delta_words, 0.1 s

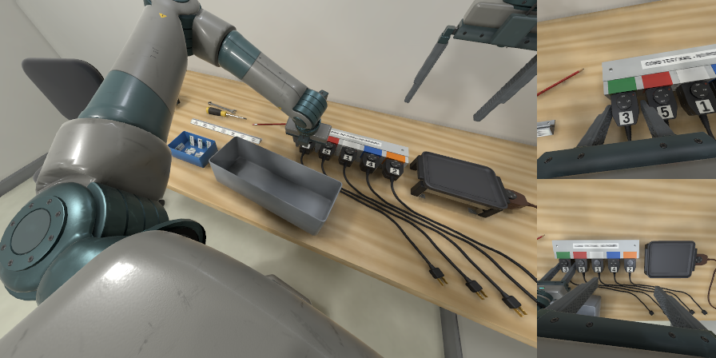R 399 227 380, 0 100 0, 84 0 -54, 128. L 147 472 507, 21 87 45, 91 0 -41, 64. Camera 1360, 0 80 60, 100 0 0

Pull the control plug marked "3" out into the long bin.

R right 0 L right 0 close 40
